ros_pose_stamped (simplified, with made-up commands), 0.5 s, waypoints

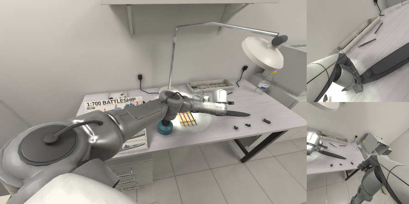R 603 -303 356, 0 0 -100, 100 0 0, 104, tips 9 -10 133, 25 112 135, 7 113 135, -11 113 131. L 846 64 20, 0 -1 -100, -87 -49 0, 0, tips 18 -43 122, 20 -56 123, 7 -47 74, -11 -45 66. Base. Head 34 41. Camera 126 45 630, 62 43 -66, 57 -82 0
right_pose: {position: {x: 0.6029, y: -0.3033, z: 0.3558}, orientation: {x: -0.707, y: -0.707, z: 0.000, w: 0.001}}
right_gripper: {position: 0.1037}
right_thumb: {thumb_x: 0.0088, thumb_y: -0.0100, thumb_z: 0.1331}
right_index: {index_x: 0.0249, index_y: 0.1122, index_z: 0.1349}
right_middle: {middle_x: 0.0065, middle_y: 0.1127, middle_z: 0.1353}
right_ring: {ring_x: -0.0114, ring_y: 0.1131, ring_z: 0.1314}
left_pose: {position: {x: 0.8465, y: 0.0644, z: 0.0197}, orientation: {x: 0.863, y: -0.504, z: 0.002, w: 0.002}}
left_gripper: {position: 0.0000}
left_thumb: {thumb_x: 0.0185, thumb_y: -0.0435, thumb_z: 0.1222}
left_index: {index_x: 0.0196, index_y: -0.0559, index_z: 0.1235}
left_middle: {middle_x: 0.0073, middle_y: -0.0469, middle_z: 0.0743}
left_ring: {ring_x: -0.0109, ring_y: -0.0447, ring_z: 0.0656}
base: {forward: 0.0000, left: 0.0000, turn_left: 0.000}
head: {pan: 0.602, tilt: 0.720}

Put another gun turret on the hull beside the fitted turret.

right_pose: {position: {x: 0.6027, y: -0.3032, z: 0.3562}, orientation: {x: -0.707, y: -0.707, z: 0.000, w: 0.001}}
left_pose: {position: {x: 0.7968, y: 0.0939, z: 0.1005}, orientation: {x: 0.943, y: -0.332, z: 0.001, w: -0.002}}
left_thumb: {thumb_x: 0.0185, thumb_y: -0.0454, thumb_z: 0.1212}
left_index: {index_x: 0.0202, index_y: -0.0539, index_z: 0.1218}
left_middle: {middle_x: 0.0072, middle_y: -0.0468, middle_z: 0.0741}
left_ring: {ring_x: -0.0109, ring_y: -0.0447, ring_z: 0.0655}
